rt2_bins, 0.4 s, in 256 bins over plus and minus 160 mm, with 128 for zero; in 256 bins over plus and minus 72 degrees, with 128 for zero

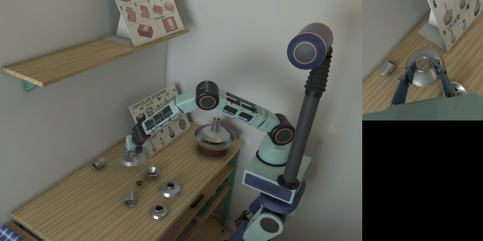R 687 181 882, 49 -38 -79, -62 -79 -1, 48. Base. Camera -223 1291 1897, 43 -75 -50, -85 -53 6

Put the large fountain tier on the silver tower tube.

0 102 88 198 128 128 111 187 128 128 128
